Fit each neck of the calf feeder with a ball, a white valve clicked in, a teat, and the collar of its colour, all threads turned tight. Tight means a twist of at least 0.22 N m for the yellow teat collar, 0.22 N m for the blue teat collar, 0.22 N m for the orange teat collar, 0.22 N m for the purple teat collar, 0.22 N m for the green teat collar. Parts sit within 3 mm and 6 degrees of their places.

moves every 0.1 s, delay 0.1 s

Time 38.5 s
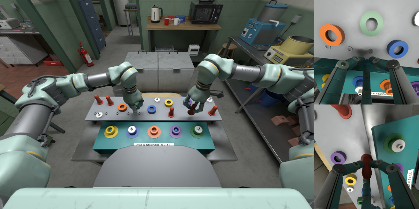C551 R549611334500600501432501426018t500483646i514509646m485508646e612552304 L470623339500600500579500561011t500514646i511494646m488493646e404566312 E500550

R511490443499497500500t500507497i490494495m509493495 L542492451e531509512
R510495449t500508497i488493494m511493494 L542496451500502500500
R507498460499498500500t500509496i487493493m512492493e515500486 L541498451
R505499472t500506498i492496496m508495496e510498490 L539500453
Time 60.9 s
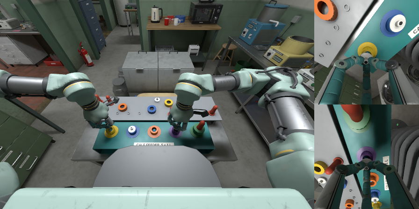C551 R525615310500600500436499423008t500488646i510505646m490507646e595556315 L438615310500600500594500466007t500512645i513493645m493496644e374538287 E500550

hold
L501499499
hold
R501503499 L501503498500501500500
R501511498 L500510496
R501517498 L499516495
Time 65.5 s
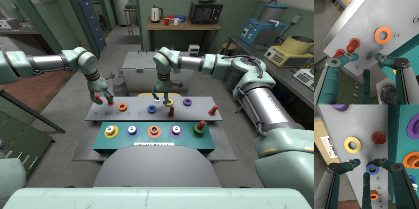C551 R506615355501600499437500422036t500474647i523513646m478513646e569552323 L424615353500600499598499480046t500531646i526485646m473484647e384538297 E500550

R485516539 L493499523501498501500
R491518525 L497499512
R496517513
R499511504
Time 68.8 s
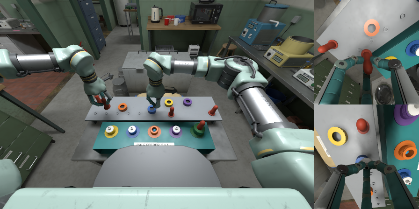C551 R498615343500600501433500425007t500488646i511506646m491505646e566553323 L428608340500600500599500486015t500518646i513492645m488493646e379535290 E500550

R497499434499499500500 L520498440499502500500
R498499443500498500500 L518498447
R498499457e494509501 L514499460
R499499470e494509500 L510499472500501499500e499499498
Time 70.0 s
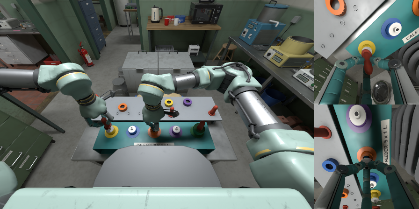C551 R496615310500600500436500423007t500488646i511506646m491505646e565557324 L439608310500600500598500482013t500517645i512493645m488493646e375535285 E500550

R500517499 L500512496
R501516499 L501512498
R501514499 L501510499
R501512499 L501508499
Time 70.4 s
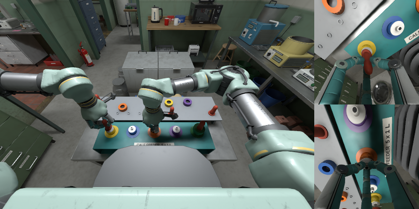C551 R496620310500600500436500423007t500488646i511506646m491505646e565561323 L438611309500600500598500482013t500517645i512493645m488493646e374537286 E500550

R501512499 L501508499
R501511499m520487486 L500509499
R501514499 Li484510491m518512489
R501516499m521488485 L500505500
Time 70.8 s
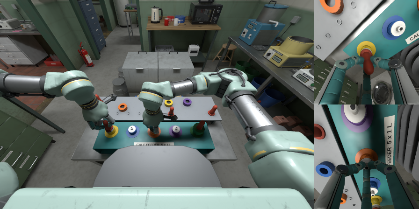C551 R496623311500600500436500423007t500488646i511506646m491505646e564563324 L438613310500600500598500482015t500518646i512493645m488494645e374538287 E500550

R501516499 L501501500
Lt500483491i483512488m519513487
hold
hold
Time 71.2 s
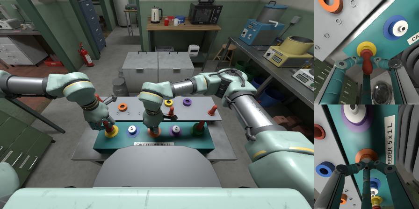C551 R496623311500600501436500423007t500488646i511506645m491505646e564563324 L438615310500600500598500482017t500518646i513491646m487493646e374539287 E500550

R501507499
R501500499
R501497499
R501495499
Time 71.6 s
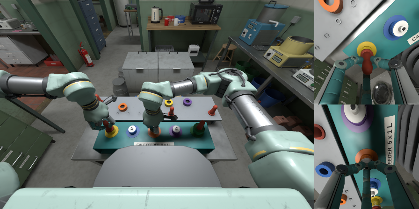C551 R496623311500600500436500423007t500488646i511506646m491505646e565563324 L438615310500600500598500482017t500518646i513491645m487492646e374539287 E500550

hold
Li483514489
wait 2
R501496498500499500500t500508496i489494494m511493494 L501500498501498500500t500491496i491507495m510507495
R501496498500498500500t500500499i499500500m501500500 L501500498500497500500t500499500i499500500m501500500
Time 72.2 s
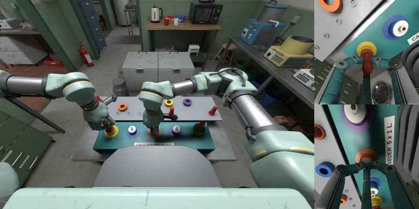C551 R496623310500600500436500423007t500488646i511506646m491506646e565562323 L438615309500600500598500482017t500518646i514491646m487493646e374539286 E500550

R501496499500497500500t500499500i501501500m499501500 L501500498500496500500t500501500i501499500m499499500
R501495499500496500500t500498499i502501499m498501499 L501499499500495500500t500503500i502499500m498499500
R501490499t500497500i503502499m498502499 L501493499500487501500t500504500i503499500m497499500
R503483499t500492500i507504500m492505500 L501484499500477501500t500508500i507496500m490495500
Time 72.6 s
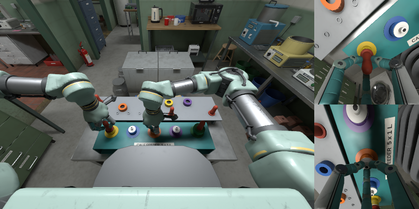C551 R496622310500600500438500422011t500486646i513507647m489507647e565562323 L438615309500600500599500486021t500520646i515490646m486491647e374539286 E500550

R511475502t500484500i514508500m485508500 L501470499500465500500t500516500i515492500m483491500
R523470507500501500500t500486500m486507500 L504460501500456500500t500522500i520489500m478488500
R539473513i508505500 L518463510500451500500t500526500i524487500m476487500
R552479518 L536472521500449500500t500520500i520489500m480489500e531487532
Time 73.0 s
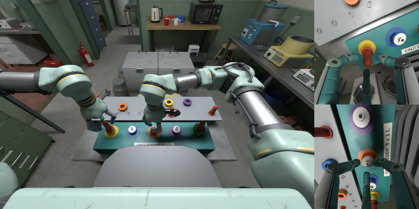C551 R499615311500600500439500421039t500472646i524514646m477513646e568556323 L439607309500600500598500521053t500537646i529483646m471483647e374537285 E500550

R562487522 L550485530500448501500t500511500
R566492523500501500500 L557493535500448501500
R566496523 L558498536500447500500
R565498522 L558499536501447500500
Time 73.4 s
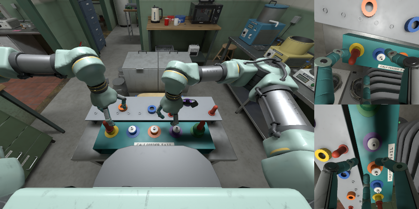C551 R517610319500600500438500421046t500469646i527516646m473515646e588551318 L452600319499600499568501573095t500556647i548472646m452472647e386533298 E500550

R564499522500501500500 L557499535501447500500
R564499522 L557499535501448500500
R565499522 L557499536501448500500
R565498522 L557499536501448499500
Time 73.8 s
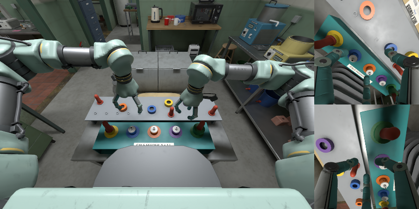C551 R539609327500600499437499422046t500469646i527516646m473515646e607549308 L471600331499600500514501599096t500556647i548472646m451472647e404536311 E500550

R565499523501501500500 L557499536501448499500
R564499523 L557501536501447500500
R564499523 L556503536500447500500
R562500522500501499500 L556506535500448500500
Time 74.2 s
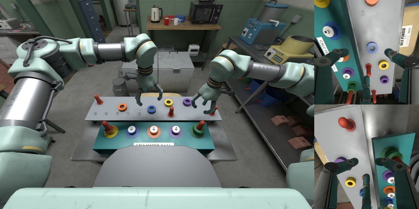C551 R561609335499600500437499422046t500469646i527516646m473515646e620548296 L490601344500600500454500589096t500556647i548472646m451472647e424539320 E500550

R556504519 L554511535501448500500
R547509516500501499500 L552517533501448500500
R532512511 L543523528501448500500
R519513506 L533528521501449499500
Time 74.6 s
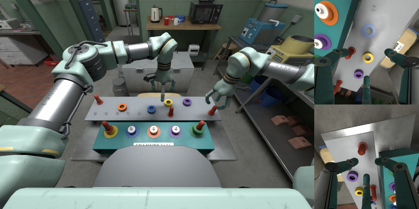C551 R580611342499600499436499423046t500469646i527516646m473515646e626548289 L509604357499600499411500546096t500556647i548472646m451472647e447544323 E500550

R508509502 L519527513502454500500
R502504500 L508522506501463500500
L502513501501476500500
hold
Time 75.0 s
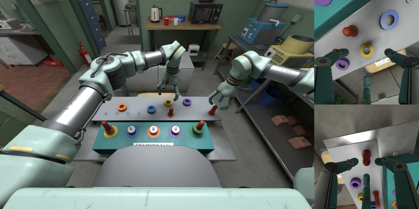C551 R586615344500600500436499423046t500469646i527516646m473515646e627550287 L518613363499600499400499493096t500556647i548472646m451472647e460552322 E500550

hold
hold
hold
hold
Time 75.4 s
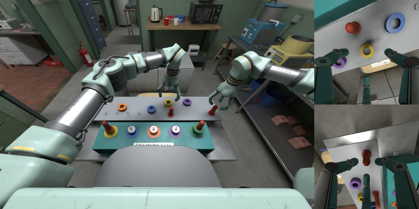C551 R586615344500600500436500423046t500469646i527516646m473515646e627550287 L518615363500600500402499482096t500556647i548472646m451472647e460554322 E500550

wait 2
R497498499 L496499498
R496498499
hold
R498498499
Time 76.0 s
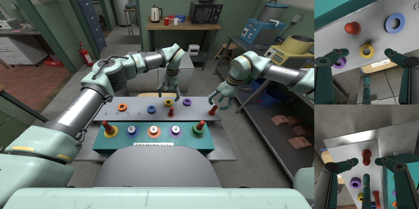C551 R585615344500600500436500423046t500469646i527516646m473515646e627550288 L518615363500600500402500483096t500556647i548472646m451472647e460554322 E500550

hold
hold
R499510499t500504500i497498500m504498500 L498510499t500494500i495503500m504502500
R499521499 L498521499t500487500i489506500m510506500
R499528499i497498500 L498532499i489506500m510506500
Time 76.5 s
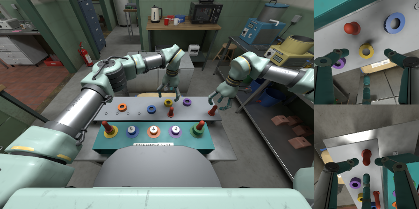C551 R585617344500600500436500423043t500471646i526515646m475514646e627550288 L518617363500600500402500483091t500553647i546473646m453473647e460554322 E500550

R499526499t500504500i497498500m504498500 L499535499t500489500i489506500m510506500
R499520499i497498500m504498500 L499534498t500489500i490506500m511506500
R499514498t500504500i497498500 L499530498t500490500i491505500m511506500
R499507498501499500500t500504500i497498500m504498500 L499523498t500496499i494503499m506503499
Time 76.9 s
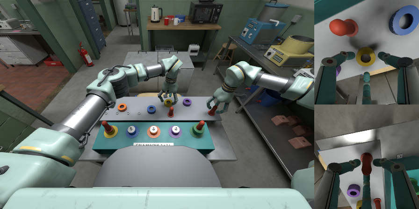C551 R585625344500600500436500423034t500475646i522513646m479512646e627555288 L518629363499600499402499483060t500537647i533481646m466481647e460562321 E500550

R499503498500498500500i497498500m504498500 L499516498t500497500i498501500m503501500
R499500499500497500500t500504500i497498500m504498500 L499509498500499500500t500495499i495503499m506503498
R499499499500497500500t500504500i497498500m504498500 L499503499500498500500t500488497i487508496m514508495
R499498500500496500500i497498500m504498500 L499500499500497500500t500483494i479513491m522513491
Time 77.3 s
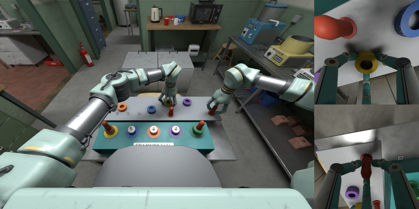C551 R585627344500600500438500422025t500480646i519511646m483510646e627556288 L518634363499600500402499482051t500533646i529483646m471483646e461566321 E500550

R499498499500496500500t500504500i496498500m504498500 L499500498500496500500i479512491
R499498499500497500500t500499500m499500500 L499499498501496499500t500485495i481511492m519511492
R499498499500497500500i499499500 L499498498501496499500t500486495i482510493m517511493
R499493499t500506497i493496496m509494495 L498494499t500486496i483510494m517510494
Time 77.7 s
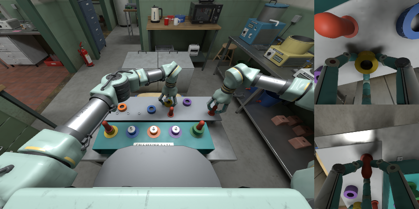C551 R585627344500600500441500419021t500481647i516509647m484510647e626556288 L518634363500600500402500478048t500532646i528483646m472484646e461566321 E500550

R499487499t500512495i487492493m516491492 L499487498t500487496m516510494
R498475498i488493494m514492493 L499474498500498500500
R497464497t500512495i486493493m515491492 L497461497500497500500i484509494m516509494
R492452495501501500500t500511495 L491449494500496500500t500488496m515509494
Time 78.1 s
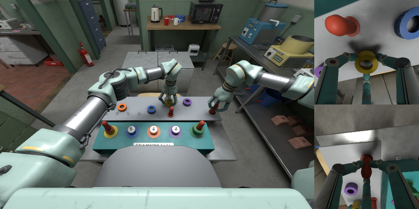C551 R585622344500600500442499419017t500483646i515508646m486508646e627554288 L518630363500600500403500475049t500532646i528483646m472484646e460565321 E500550

R486444491500502500500 L483442489500496500500i485509495m515508495
R476443486e494471505 L471444481500495500500
R466447481 L460450473500495500500
R457457476500501499500 L451462467499495500500
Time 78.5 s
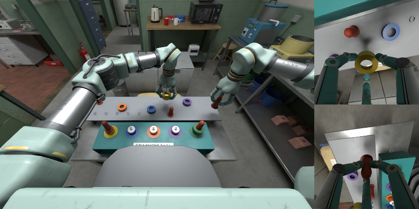C551 R580605341499600500441500420016t500483646i514508645m487507646e626547288 L512612359500600501404500470049t500532646i528483646m472483646e452554323 E500550

R451466473500502499500 L446471464499495500500
R447477470 L443480462499495500500t500489497m514508495
R444485469 L442486461500495500500i485508495
R443492468500501501500i488492493m514493493 L441491461499495500500
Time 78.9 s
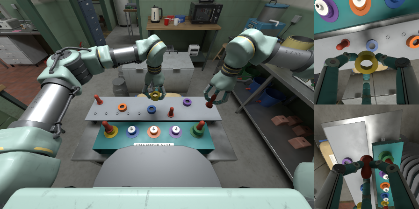C551 R564594332500600500439501421015t500484646i514508645m487507646e623540292 L494602347500600500406500465049t500532646i528483646m472483646e431547322 E500550

R442497468500502501500 L441494461499496500500i486508495
R442501467 L440497460499496501500m513508496
R443505467499502500500 L441498460499496501500
R444511468 L441499460500495500500
